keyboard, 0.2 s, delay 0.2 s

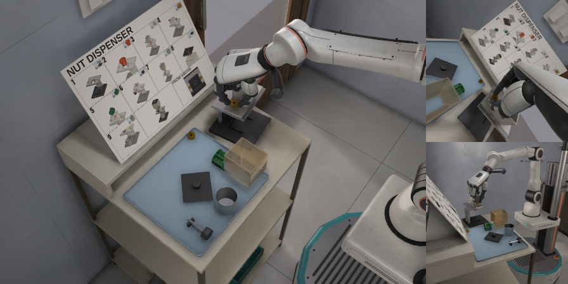R 56 962 844, 2 99 13, -97 -1 25, 7, tips 20 46 176, 22 86 178, 9 64 89, -15 61 79, -31 59 72. Camera 1138, 0 81 59, 100 0 0

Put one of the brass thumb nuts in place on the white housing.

> f2 s1 x7
